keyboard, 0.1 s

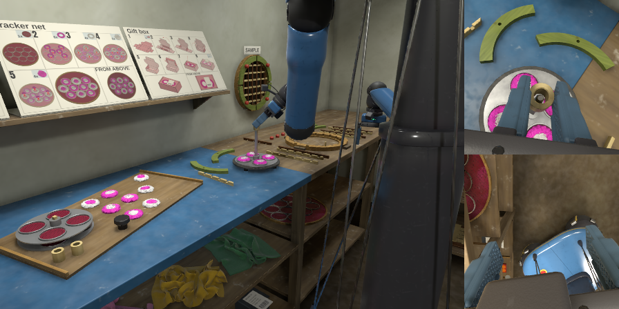R 597 376 1359, 0 100 0, 91 0 -43, 94. L 101 287 1366, -69 71 14, 21 1 98, 26. Base. Camera 1233, 0 30 95, 100 1 0

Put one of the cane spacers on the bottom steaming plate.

L> f8 x4
